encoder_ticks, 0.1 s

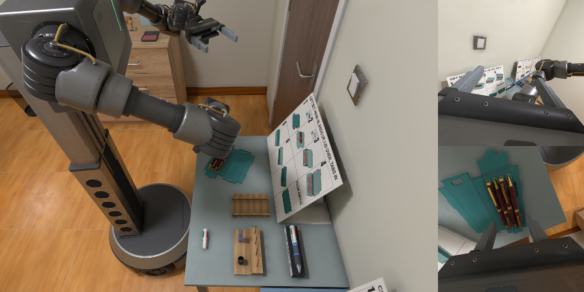R joints 62 11 -113 93 -48 -39 105, 413 -37 59, 21 16 -96, -84 54 -9, 61. L joints 32 38 -40 143 -29 -34 -108, 441 40 493, 54 -84 -7, -84 -54 6, 110. Torso joints 938. Camera 374 -772 923, 4 66 -75, 99 -10 -3
2750,2168,759,3109,1498,1603,3248,61,2416,2482,1595,3674,1716,1667,822,110,938

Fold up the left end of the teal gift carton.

2744,2225,760,3113,1610,1656,3145,61,2415,2482,1595,3674,1716,1667,821,110,938
